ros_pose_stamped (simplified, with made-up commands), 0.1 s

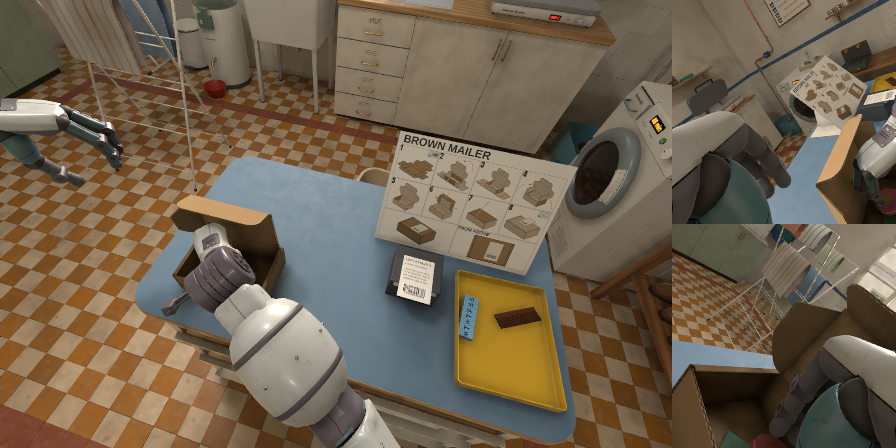R 750 223 84, 27 9 -96, 70 67 26, 37, tips 21 10 153, 29 65 154, 6 69 154. L 739 421 320, 18 -24 -95, -67 68 -30, 56, tips 21 -20 153, 30 -96 155, 6 -97 155. Base. Camera 441 -116 730, 60 14 -79, 28 -96 5
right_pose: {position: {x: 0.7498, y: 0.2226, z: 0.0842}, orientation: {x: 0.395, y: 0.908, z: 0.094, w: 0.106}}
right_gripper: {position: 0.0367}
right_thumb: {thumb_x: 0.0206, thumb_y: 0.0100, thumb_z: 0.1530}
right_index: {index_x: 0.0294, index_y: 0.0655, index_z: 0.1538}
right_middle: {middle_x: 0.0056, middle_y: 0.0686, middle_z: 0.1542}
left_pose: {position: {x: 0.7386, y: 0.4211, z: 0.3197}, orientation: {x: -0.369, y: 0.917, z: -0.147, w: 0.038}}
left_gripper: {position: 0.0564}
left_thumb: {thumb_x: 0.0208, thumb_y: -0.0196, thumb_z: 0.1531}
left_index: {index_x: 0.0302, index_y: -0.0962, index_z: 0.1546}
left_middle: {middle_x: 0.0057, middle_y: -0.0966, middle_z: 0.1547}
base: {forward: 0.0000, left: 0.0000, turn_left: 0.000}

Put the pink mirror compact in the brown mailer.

right_pose: {position: {x: 0.7568, y: 0.2229, z: 0.0515}, orientation: {x: 0.399, y: 0.913, z: 0.072, w: 0.043}}
right_gripper: {position: 0.0251}
right_thumb: {thumb_x: 0.0210, thumb_y: 0.0193, thumb_z: 0.1529}
right_index: {index_x: 0.0293, index_y: 0.0618, index_z: 0.1531}
right_middle: {middle_x: 0.0060, middle_y: 0.0626, middle_z: 0.1523}
left_pose: {position: {x: 0.7384, y: 0.4209, z: 0.3201}, orientation: {x: -0.369, y: 0.917, z: -0.148, w: 0.038}}
left_gripper: {position: 0.0566}
left_thumb: {thumb_x: 0.0209, thumb_y: -0.0194, thumb_z: 0.1531}
left_index: {index_x: 0.0302, index_y: -0.0963, index_z: 0.1546}
